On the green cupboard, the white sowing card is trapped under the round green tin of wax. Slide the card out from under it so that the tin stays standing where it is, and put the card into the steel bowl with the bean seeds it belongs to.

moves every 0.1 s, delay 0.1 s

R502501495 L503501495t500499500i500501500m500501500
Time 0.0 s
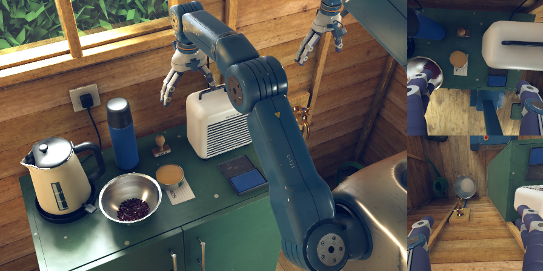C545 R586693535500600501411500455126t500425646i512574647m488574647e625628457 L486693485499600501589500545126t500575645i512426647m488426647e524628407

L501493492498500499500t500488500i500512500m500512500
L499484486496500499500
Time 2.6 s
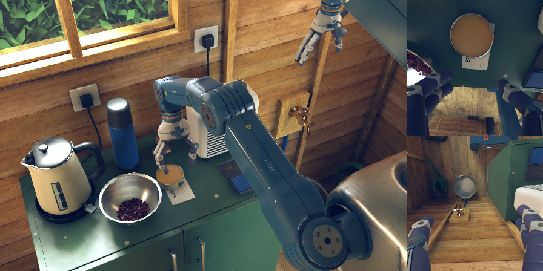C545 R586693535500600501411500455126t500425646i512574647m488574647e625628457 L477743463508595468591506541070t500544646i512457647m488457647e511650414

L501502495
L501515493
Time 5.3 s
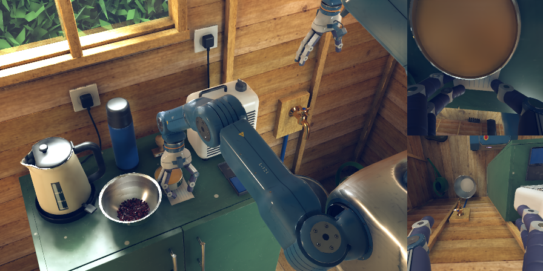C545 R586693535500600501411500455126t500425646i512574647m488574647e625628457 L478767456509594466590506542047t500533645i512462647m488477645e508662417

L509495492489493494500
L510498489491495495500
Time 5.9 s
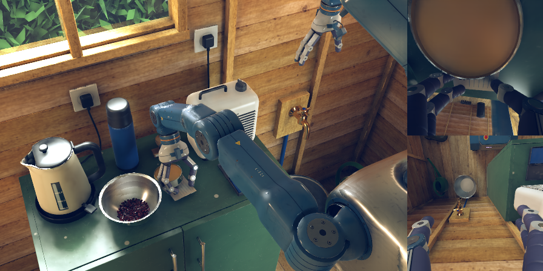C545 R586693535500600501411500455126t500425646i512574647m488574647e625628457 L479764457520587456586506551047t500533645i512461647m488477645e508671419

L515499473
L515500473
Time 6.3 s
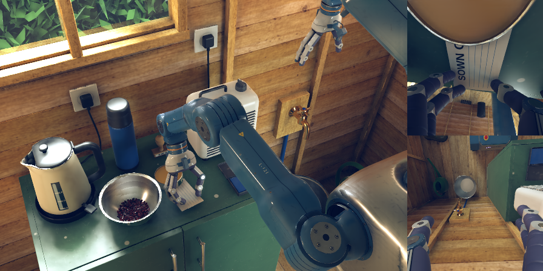C545 R586693535500600501411500455126t500425646i512574647m488574647e625628457 L485764447520587456586506550047t500533645i512461647m488477645e508659416

L520498466
L509498483
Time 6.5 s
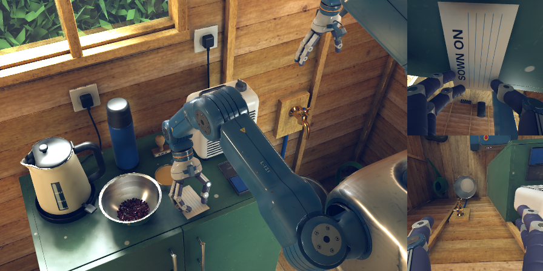C545 R586693535500600501411500455126t500425646i512574647m488574647e625628457 L490764439520588456586506550047t500533645i512461647m488477645e508651413

hold
hold
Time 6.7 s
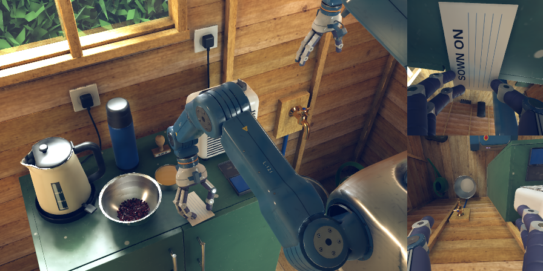C545 R587693535500600501411500455126t500425646i512574647m488574647e625628457 L493763435520588456586506551047t500533645i512461647m488477645e508648412

hold
hold
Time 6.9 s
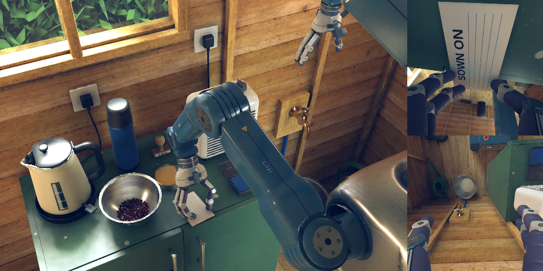C545 R586693535500600501411500455126t500425646i512574647m488574647e625628457 L493764435520587456586506551047t500533645i512461647m488477645e508649412

L501498497
hold
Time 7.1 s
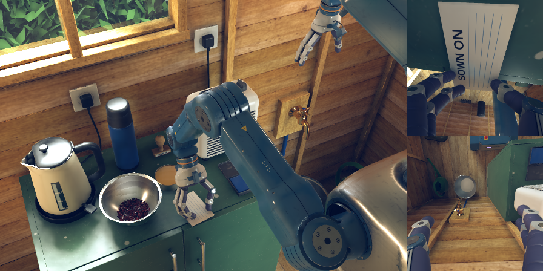C545 R586693535500600501411500455126t500425646i512574647m488574647e625628457 L493764435520587456586506551047t500533645i512461647m488477645e508649412

hold
L499487498500503500500
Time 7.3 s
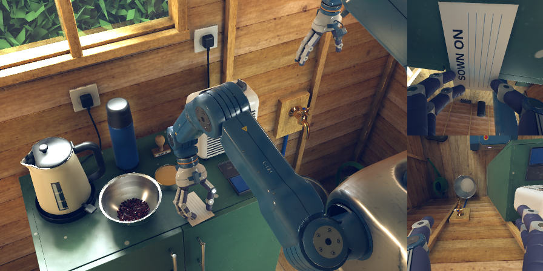C545 R586693535500600501411500455126t500425646i512574647m488574647e625628457 L493763435520587456586506550047t500533645i512461647m488477645e508648412

L498473497499507500500
L493463497499511500500
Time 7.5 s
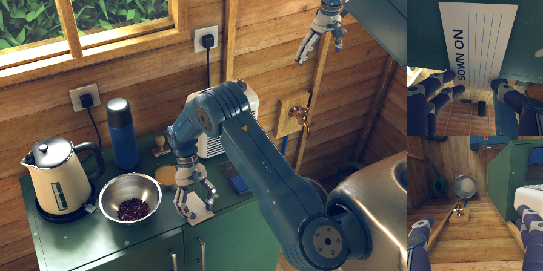C545 R586693535500600501411500455126t500425646i512574647m488574647e625628457 L492762435519587455587506549047t500533645i512461647m488477645e509647411

L487459497498513500500
L480459496497513500500
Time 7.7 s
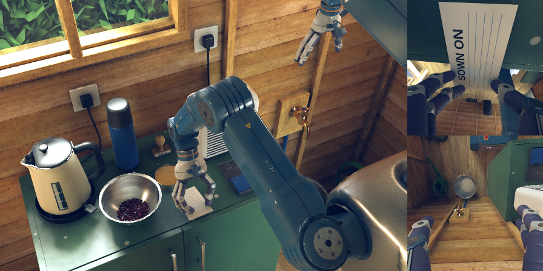C545 R586693535500600501411500455126t500425646i512574647m488574647e625628457 L491754435516587453591506542047t500533645i512461647m488477645e510642409

L474463495497513500500
L468468495498514500500
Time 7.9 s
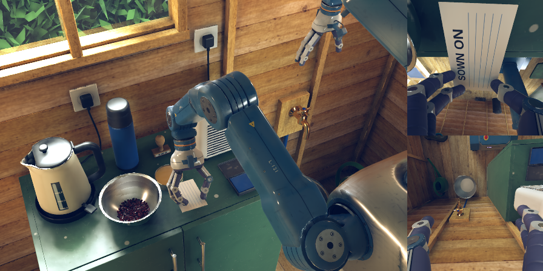C545 R587693535500600501411500455126t500425646i512574647m488574647e625628457 L487745434511586450594507532047t500533645i512461647m488477645e511638407

L464473494497514500500
L461479493497513500500
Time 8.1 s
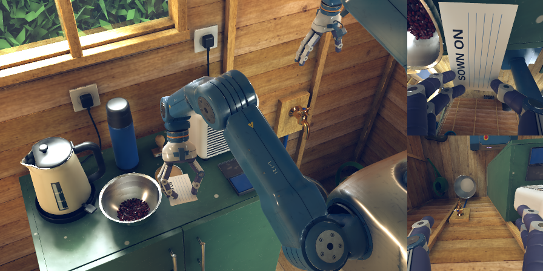C545 R586693535500600501411500455126t500425646i512574647m488574647e625628457 L480738434506586449597506522047t500533645i512461647m488477645e509636404

L459485493497513500500
L457491493497513500500
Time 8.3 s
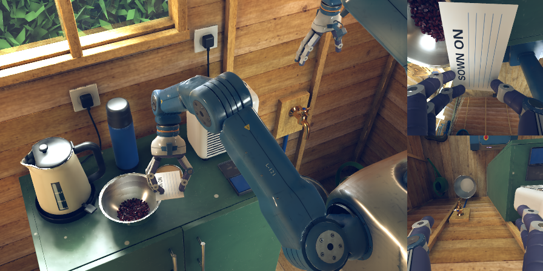C545 R586693535500600501411500455126t500425646i512574647m488574647e625628457 L471733433501585447599506512047t500533645i512461647m488477645e507636402

L457495492497513500500
L462500492498512501500
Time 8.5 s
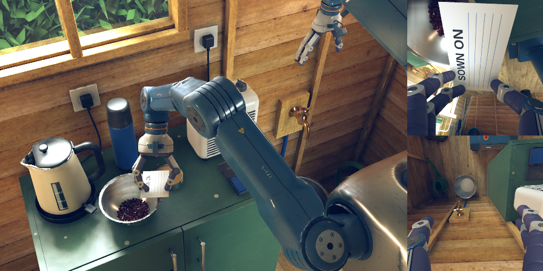C545 R586693535499600501411500455126t500425646i512574647m488574647e625628457 L461731432496584445600506502047t500533645i512461647m488477645e503639401

L467502493498511501500
L474503494499509501500
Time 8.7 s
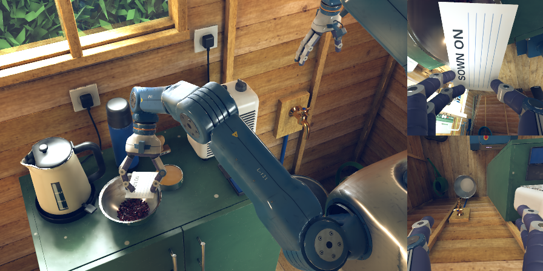C545 R586693535500600501411500455126t500425646i512574647m488574647e625628457 L452731430492583444600505493047t500533645i512461647m488477645e501642401

L482503495499506501500
L492502495
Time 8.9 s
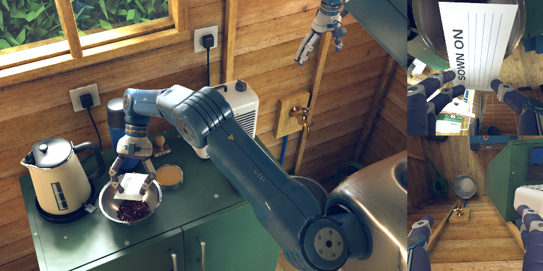C545 R586693535500600501411500455126t500425646i512574647m488574647e625628457 L446732430488582444599505486047t500533645i512461647m488477645e499645401

L499500496
hold
